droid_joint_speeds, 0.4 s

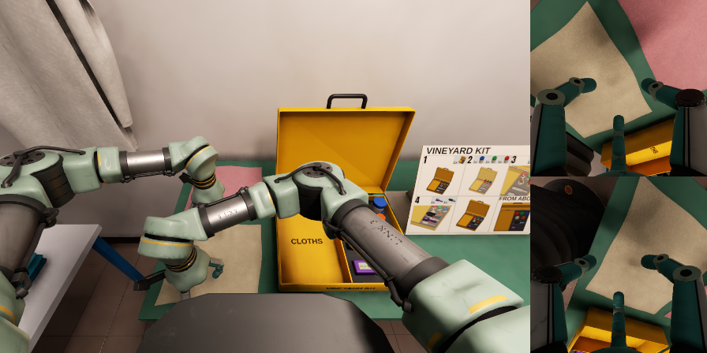R joints 73 -14 -99 98 -141 106 -97, 294 167 98, 1 0 -100, 100 -4 1, 69, tips 0 -43 146, 37 22 146, -37 21 147. L joints 79 33 -97 98 -129 94 35, 495 159 98, -1 0 -100, 100 -4 -1, 70, tips 0 43 147, 37 -21 147, -37 -21 147. Torso joints 458. Base. Head 0 46. Camera 107 2 674, 69 0 -72, 0 -100 0

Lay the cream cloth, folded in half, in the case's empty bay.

[0.02, 0.00, 0.01, 0.01, 0.01, 0.01, 0.00, 0.51, 0.000, 0.000, 0.000, 0.000, 0.000, 0.000, 0.000, 0.000, 0.000, 0.02, 0.00, 0.00, 0.02, 0.01, 0.01, 0.01, 0.51, 0.000, 0.000, 0.000, 0.000, 0.000, 0.000, 0.000, 0.000, 0.000, -0.089, 0.000, 0.000, 0.000, 0.00, 0.00]
